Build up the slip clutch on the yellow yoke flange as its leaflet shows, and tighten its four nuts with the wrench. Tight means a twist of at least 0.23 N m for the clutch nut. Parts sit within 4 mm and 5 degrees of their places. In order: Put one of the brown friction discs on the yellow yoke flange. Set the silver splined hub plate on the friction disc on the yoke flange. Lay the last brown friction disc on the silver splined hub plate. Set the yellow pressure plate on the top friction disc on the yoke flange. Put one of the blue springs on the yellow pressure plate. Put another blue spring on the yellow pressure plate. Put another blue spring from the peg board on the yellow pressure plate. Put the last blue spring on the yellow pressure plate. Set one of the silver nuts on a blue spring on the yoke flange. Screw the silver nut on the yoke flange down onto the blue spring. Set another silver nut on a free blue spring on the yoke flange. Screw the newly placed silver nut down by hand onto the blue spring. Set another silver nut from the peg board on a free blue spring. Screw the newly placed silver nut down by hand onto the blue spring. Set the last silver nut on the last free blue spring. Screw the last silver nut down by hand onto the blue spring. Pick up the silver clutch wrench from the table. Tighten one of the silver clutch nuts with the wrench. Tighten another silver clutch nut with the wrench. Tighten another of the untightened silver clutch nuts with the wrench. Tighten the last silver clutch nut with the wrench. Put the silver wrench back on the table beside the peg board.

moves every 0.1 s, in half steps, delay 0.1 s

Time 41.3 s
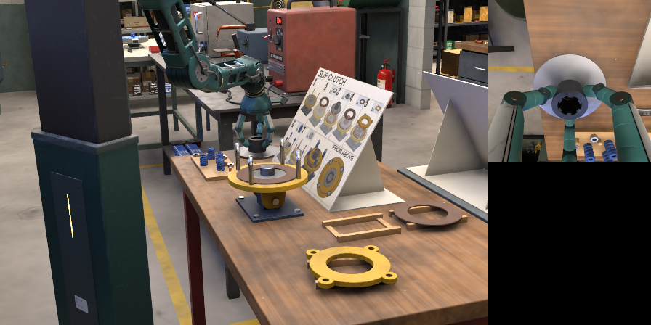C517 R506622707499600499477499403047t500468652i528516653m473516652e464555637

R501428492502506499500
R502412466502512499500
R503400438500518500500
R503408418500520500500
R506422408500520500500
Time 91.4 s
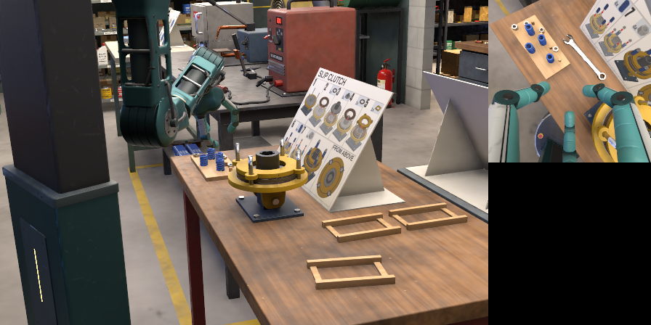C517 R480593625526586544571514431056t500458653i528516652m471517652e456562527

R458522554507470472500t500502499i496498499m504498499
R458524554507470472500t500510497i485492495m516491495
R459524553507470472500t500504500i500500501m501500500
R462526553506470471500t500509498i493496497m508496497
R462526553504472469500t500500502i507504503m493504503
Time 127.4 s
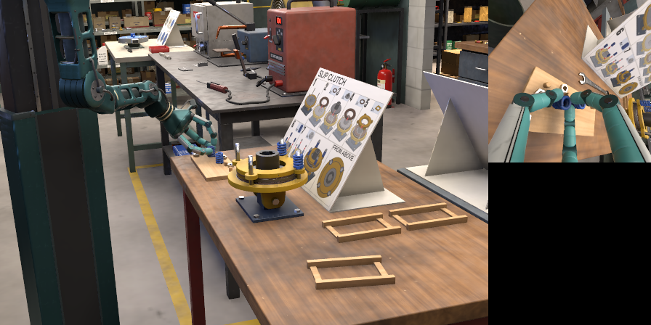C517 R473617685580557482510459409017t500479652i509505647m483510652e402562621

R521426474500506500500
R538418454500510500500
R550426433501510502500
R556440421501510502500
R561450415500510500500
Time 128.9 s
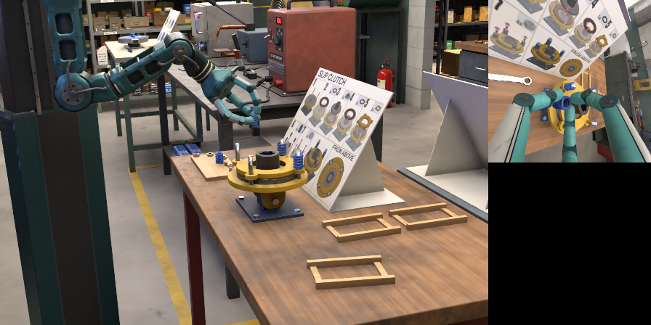C517 R504581618572559464488460409017t500480652i509505647m483510652e398562617

R505490386498510501500m508493496
R498494387499512498500m508493496
R491498387499512498500m508493496
R486504391499512498500m508493496
R486510401497512500500m509493496
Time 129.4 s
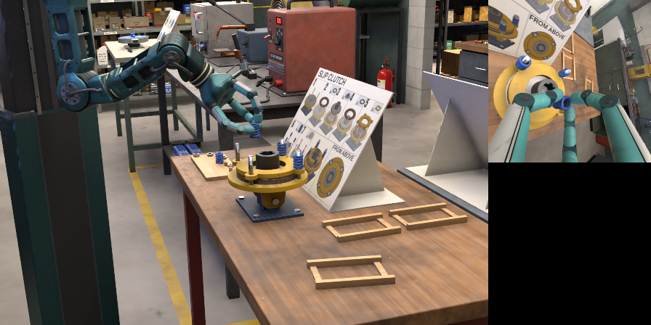C517 R504579587569558457479460411017t500480652i509505647m483510652e402562617

R490514430497512500500m509493495
R494516462499510498500m509493495
R496512485m509493495
R498506497m508493496
R500500500m508493496
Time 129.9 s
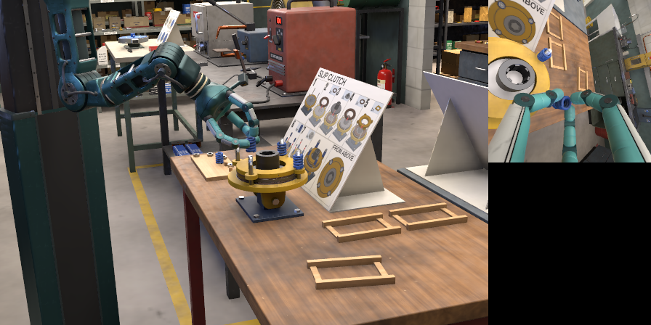C517 R502583573566557452472460413017t500480652i509505647m483510652e403562616

Rm508493496
Rm508493495
Rm508493495
Rm508493495
Rm508493496
R500500500m508493496
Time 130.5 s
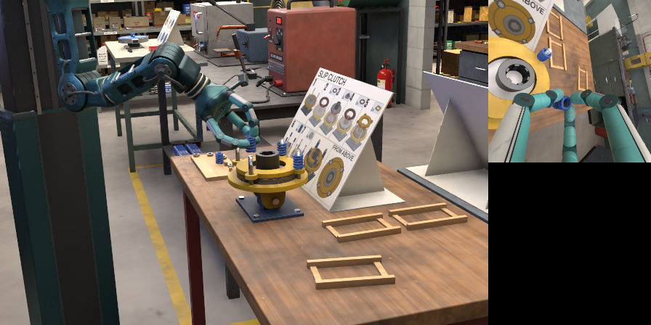C517 R502583573566557452472459413017t500480652i509505647m483510652e403562616

R498506501500500503500m508493496
R498514501501500504500m508493496
R500522500501500504500m508493496
R500528500m508493496
R500534500m508493496
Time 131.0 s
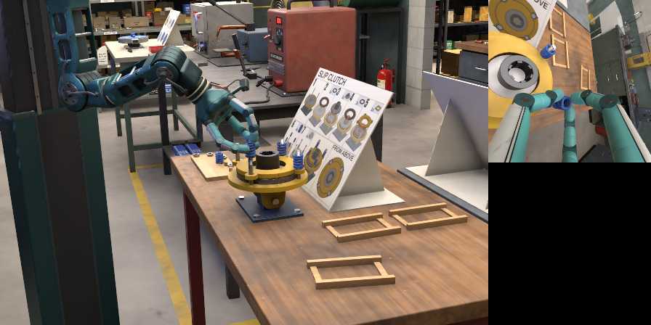C517 R502586573565559452473459413017t500480652i509505647m483510652e403562616

R498538501m508493496
R498532501m508493496
R498520501m509492496
R500508500m509492495
Rm509492495
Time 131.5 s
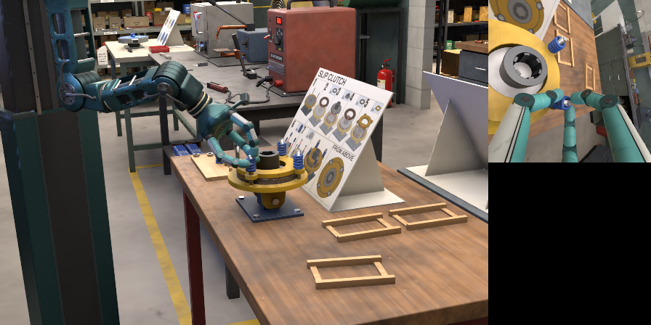C517 R501594574565559452473459413017t500480652i509505647m482510652e402562617

Rm509492495
Rm508493495
Rt500505498m506494497
Rt500502499m502498499
Rt500499500i501500500m499500500
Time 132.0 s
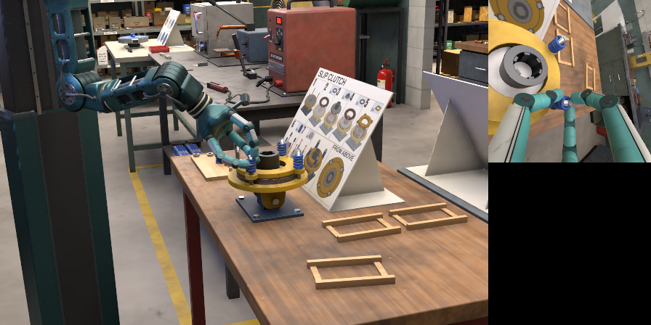C517 R502594573565559452473459413018t500480652i509505647m482510652e402562617

Rt500499500i501501500
Rt500498500i502501500m499501500
Rt500498500i503502501m498501500
Rt500494500i507504502m495503500
Rt500493500i511506503m494504500
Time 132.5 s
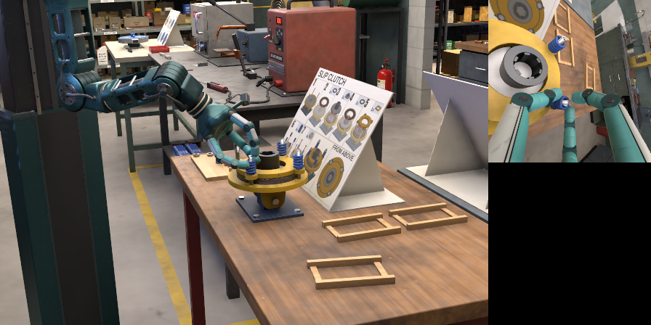C517 R502594574565559452473459413024t500477652i512507648m480512653e402562617

R500502500i511507504
Ri509505503
Ri506503502
hold
hold
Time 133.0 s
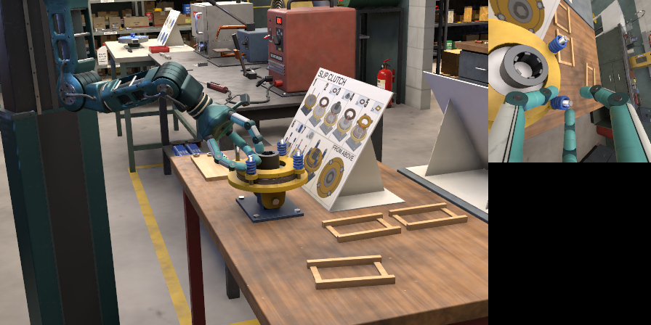C517 R502594574565559452473459413042t500470652i525514652m474515653e402562617

R498494501
R497486502
R492472506
R488458511501498502500
R483444520503488508500
R477440532505476514500
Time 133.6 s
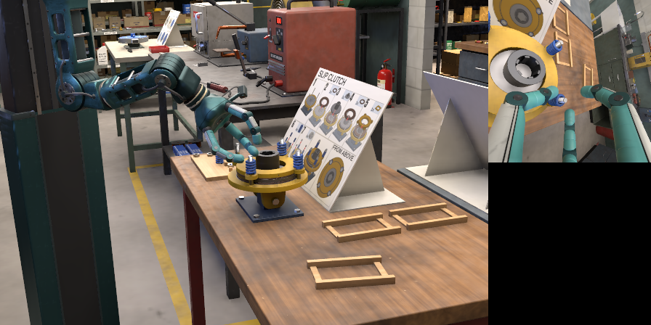C517 R500589575565559452473459413043t500470652i525515652m474515653e401562617

R470454550504466515500
R467474567504458515500
R465494581501456512500
R466508588499454508500
R467520592498454507500
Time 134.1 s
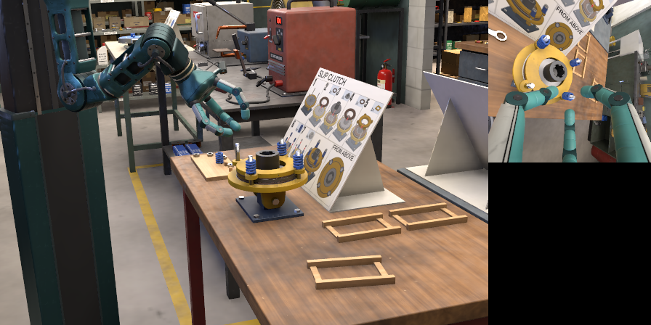C517 R492579591569568476507460409043t500470652i525515652m474515653e402562617

R470526590495456504500
R471530589497456502500
R471534589498456501500
R473536588498456501500
R473538588500456500500
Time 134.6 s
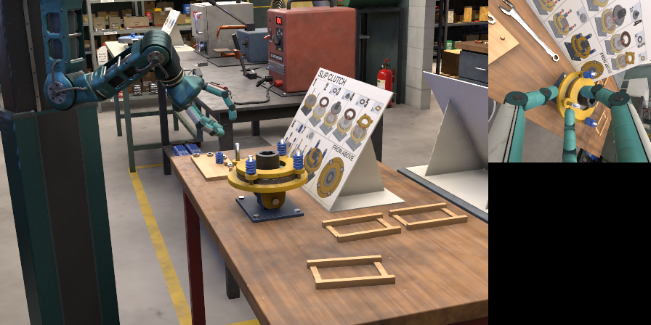C517 R484586616571570503545458421043t500470652i525515652m474515653e392562620

R476540585503456500500
R476542585504456502500
R479542583504456502500
R481544582508454501500
R483544578512452499500
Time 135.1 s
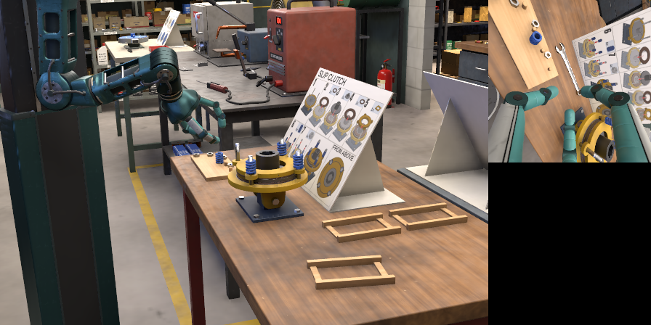C517 R477597641564570532573459445043t500470652i525515652m474515653e389561618

R485544574513454498500
R486540565516456495500
R491534554517458492500
R496524535514470492500
R500512517511482494500
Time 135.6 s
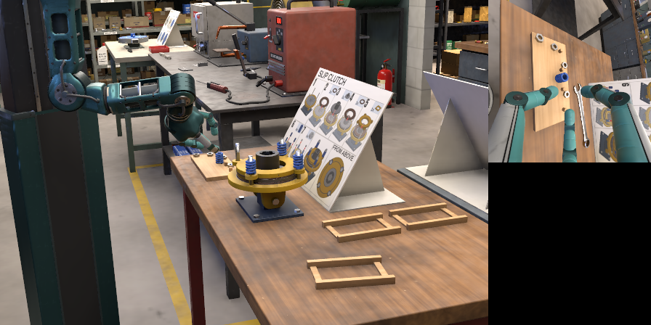C517 R473608661546562564588460475043t500470652i525515652m474515653e396562617

R500504507506490498500
hold
hold
R502500499
hold
hold
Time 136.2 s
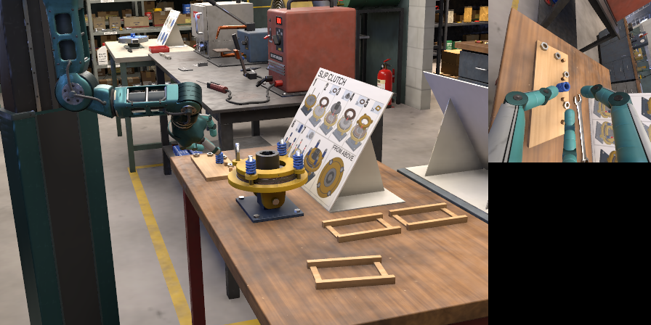C517 R473610663541557571589459481043t500470652i525515652m474515653e400562617

hold
R504508509
R511518522
R516524531
R519528533
R519526533
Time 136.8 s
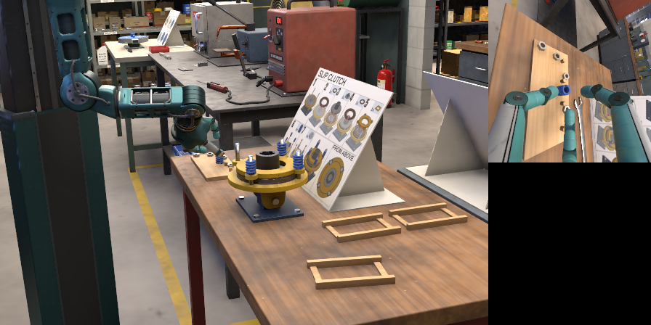C517 R475613667541557571589459481043t500470652i525515652m474515653e402562617

R516522528
R510516520499500498500
R505510514
R503504508
hold
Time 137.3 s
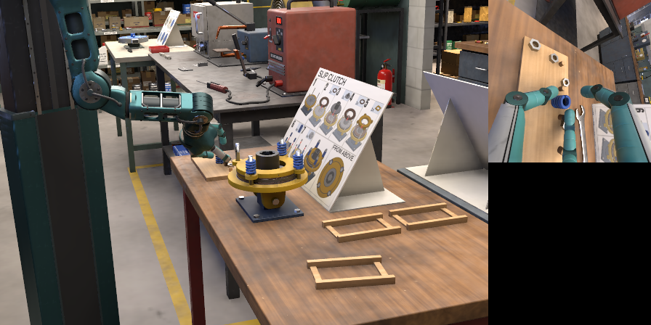C517 R479619674542557570589459481043t500470652i525515652m474515653e408562619

hold
Rt500501501i498499500m503498500
Rt500507501i493496500m508496500
Rt500511500i490494500m511494500
Rt500507500i496497500m504497500
Rt500505498i494497498m506497497
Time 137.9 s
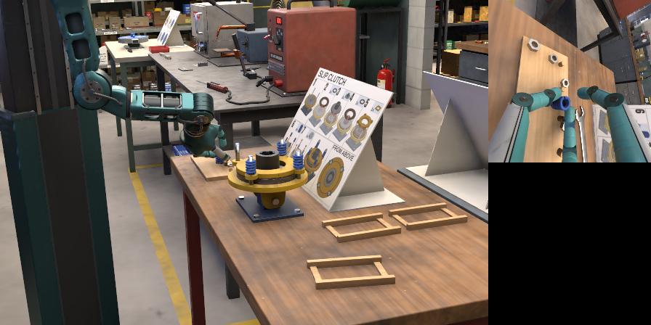C517 R479619674542557570589459481027t500478653i519511653m481511653e408562619

Rt500506497i492496496m509495495
Rt500508496i490494495m512493494
Rm510494496
Rt500508497
hold
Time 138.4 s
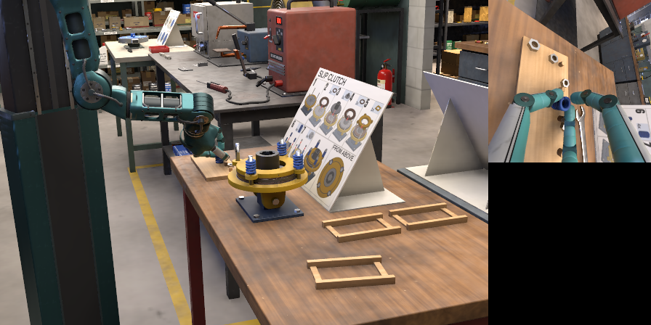C517 R479619674542557570589459481017t500479652i509505648m483510652e408562619

hold
R502494499
R502488499
R500472497498502501500
R504456495497508502500
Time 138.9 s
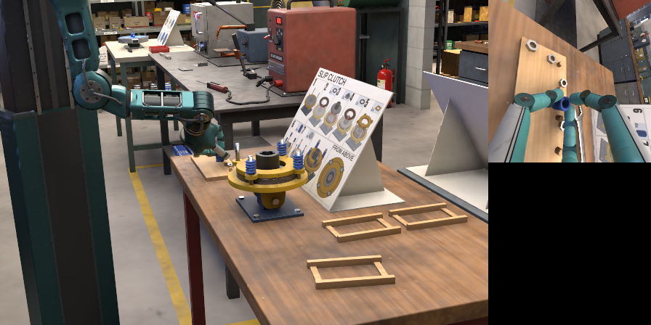C517 R480617674542558570589459481016t500480652i508505647m483510652e408562619

R522446479492520503500
R540444460490530503500
R552446446490534503500
R556452438490534503500
R556454431491536502500
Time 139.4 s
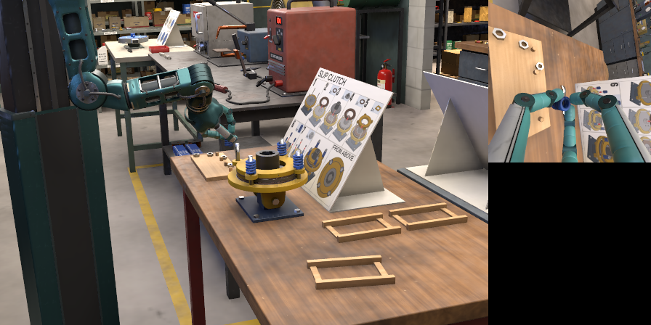C517 R489603664555564554584459464016t500480652i508505647m483510652e406562618

R552456426494536499500
R545456419496534498500
R535458414497534500500
R524460412500534500500
R516462408499534498500
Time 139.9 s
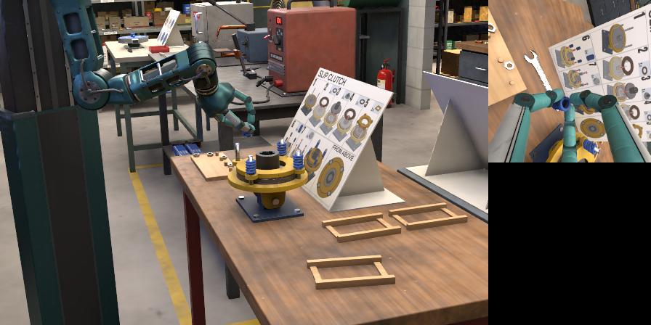C517 R501591642568566531568458441016t500480652i508505647m483510652e410561617

R505466406500534497500
R494468405503534498500
R483472403505534496500
R477478405504534495500
R473486410504534492500
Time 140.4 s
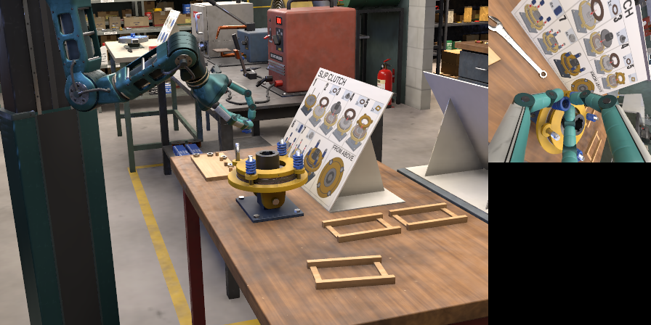C517 R500582615576564510546458421016t500480652i508505647m483510652e407562615

R473496420506532488500
R481504447504524489500
R489510476502516493500
R497508492499508496500
R500504500499504498500
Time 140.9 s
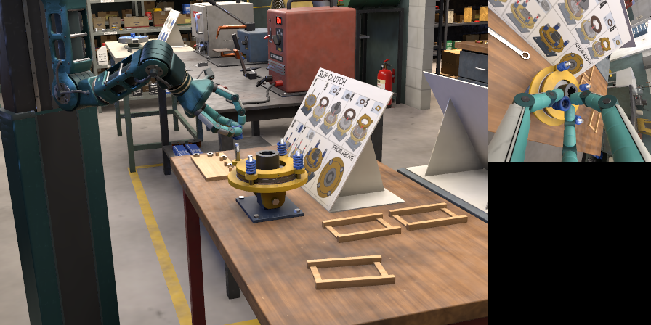C517 R495582600581558495524459412016t500480652i508504647m483510652e399562618

hold
R500500500
hold
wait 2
R500506503498500501500
R500514503498500504500
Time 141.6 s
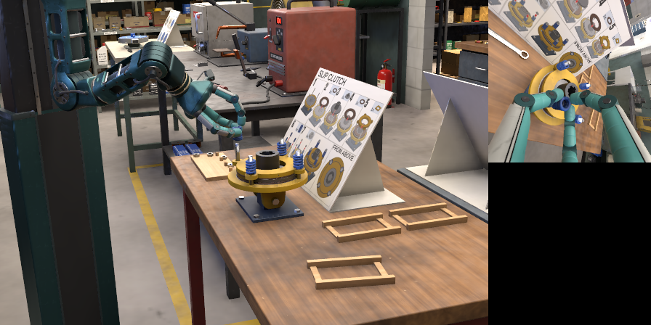C517 R495583600581558494523459412016t500480652i508505647m483510652e397562619

R498522501
R500526500
R498534501
R498538501
R498532501
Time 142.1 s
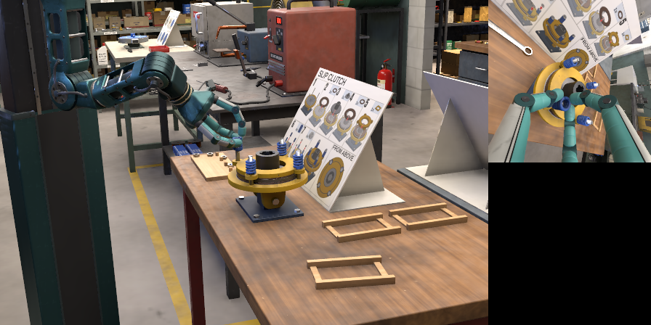C517 R495590600580559494524458412016t500480652i508504647m483510652e396562620

R500520500
R500510500
hold
hold
hold
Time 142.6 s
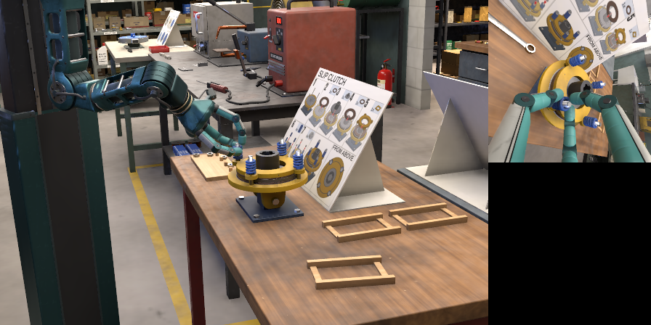C517 R495594600580559494524458412016t500480652i508505647m483510652e395562620

Rt500504498m505497498
Rt500499500m501500500
Ri501501500m499500500
Rt500499500i502501500m499501500
Rt500498499i503501500m498501499
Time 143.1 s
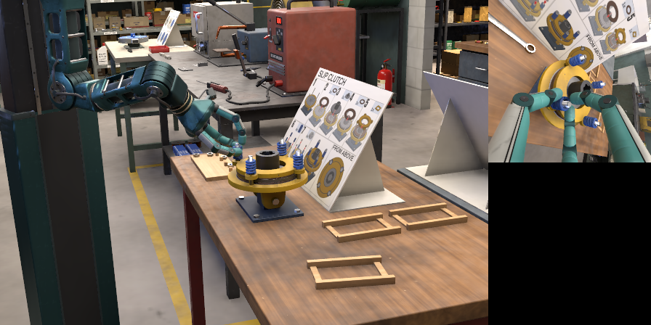C517 R495594600580559493524458412019t500478652i508505647m482511653e395562620

Rt500497500i503502501m498501500
Rt500492500i511507503m492504500
Rt500494501i513507504m493504500
Ri512507503m495503500
Ri508504502
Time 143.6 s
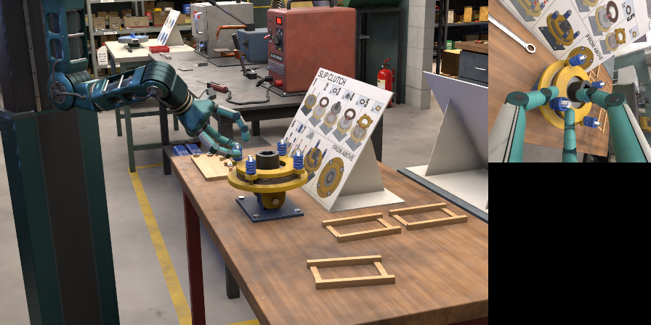C517 R495594600580559493524458412037t500471652i520511650m475514652e395562620

R497492500t500499500
R493478500i503502501
R490468500
R490464500
R491472502
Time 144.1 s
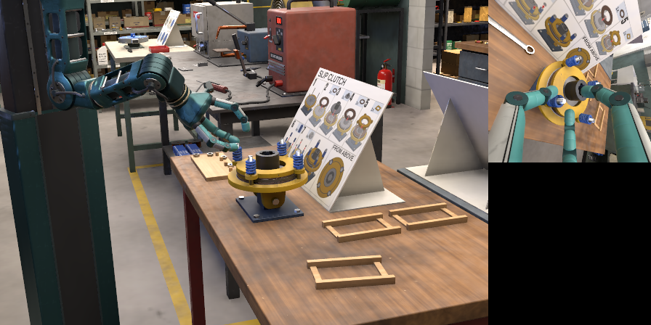C517 R493589600580559493523458412043t500470652i526515652m474515652e395562620

R496488501
R500498500
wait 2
Rt500497501i502501501m497502501
Rt500484504i514508504m486508504
Rt500470504i530517504m470518504
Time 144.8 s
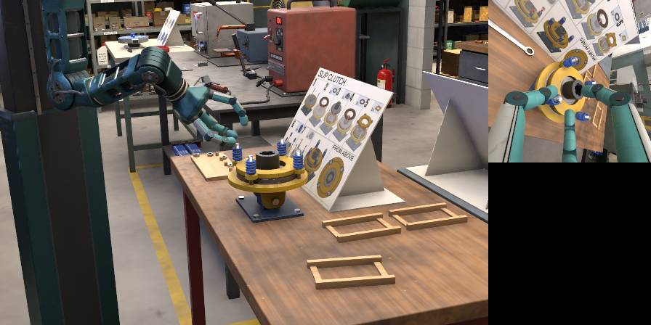C517 R492586600580559493524458412047t500468653i527516653m473516653e395562621

Rt500457500i540523500m460523500
Rt500461496i534520496m466520496
Rt500476496
Rt500490497
Rt500497499
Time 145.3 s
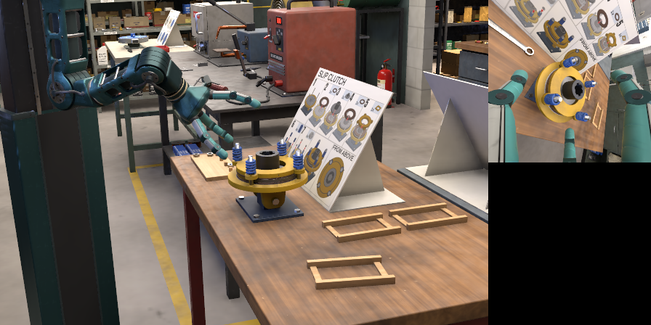C517 R492587600580559493524458412148t500417653i571541653m429541653e395562621

hold
hold
hold
R498500504502504503500t500509500i495497500m505497500
R496502511506506508500t500513500i490494500m510494500
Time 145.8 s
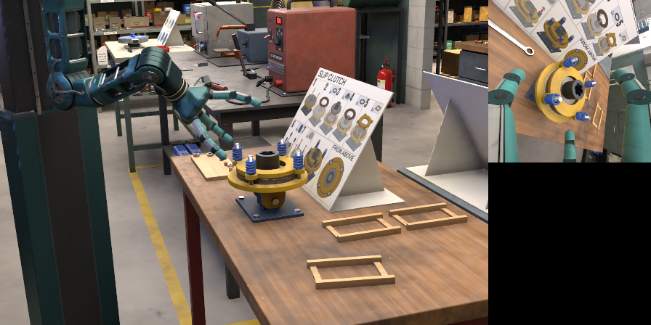C517 R492587600580559493523459412148t500416652i572542652m428542652e395562621

R492504529512508513500t500512500i489494500m510494500
R486508545516512518500t500508500i490494500m510494500
R481512559517512520500t500505500i490494500m510494500
R478514564516512518500t500504500i490494500m510494500
R477514567513512518500t500505500i490494500m510494500
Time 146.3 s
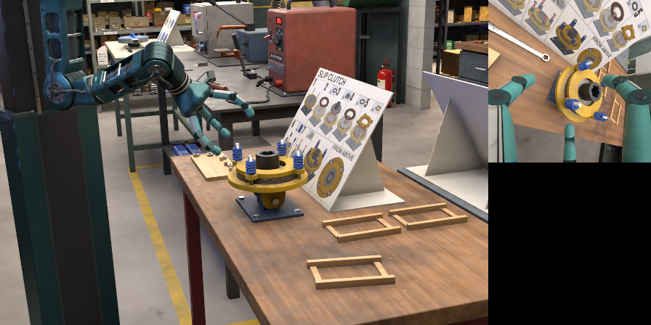C517 R489589611570571494519473406116t500432653i556532653m444533653e393562620

R477514567512512516500t500507500i490494500m510494500
R477514567512512516500t500508500i490494500m510494500
R477516567512512516500t500509500i490494500m510494500
R477516567512512516500t500509500i490494496m510494496
R477516567512514516500t500509500i490494491m510494491
